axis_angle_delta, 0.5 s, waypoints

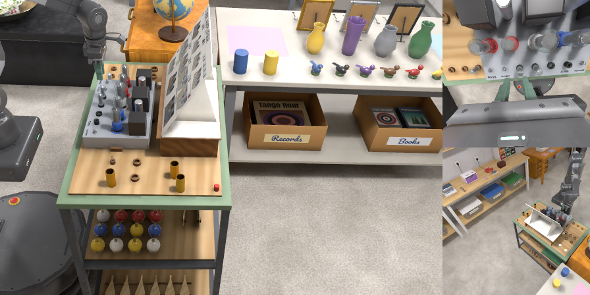R 386 207 163, 0 0 -100, 2 -100 0, 27. Base. Camera 713 -1134 1068, 7 73 -68, 100 -3 7

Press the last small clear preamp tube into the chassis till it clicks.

position: -0.5 15.4 -7.2; rotation: -0.55 0.83 0.04 0.2; gripper: 3.0
